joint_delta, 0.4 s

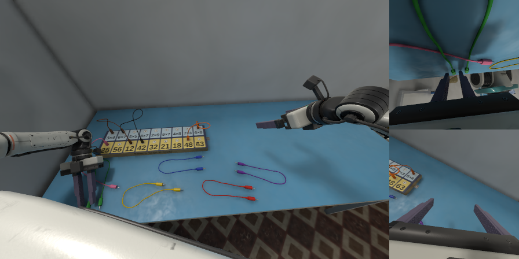R joints 80 56 -81 109 -119 58 -158, 594 -201 227, 61 24 -76, 54 -82 18, 128. L joints 58 72 -104 71 -63 97 -162, 168 457 23, -73 -39 -57, 47 -88 0, 30. Torso joints 372. Base. Head 14 48. Camera 147 19 589, 65 16 -74, 24 -97 0

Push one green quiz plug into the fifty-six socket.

L495498500498500493498500 B500500500
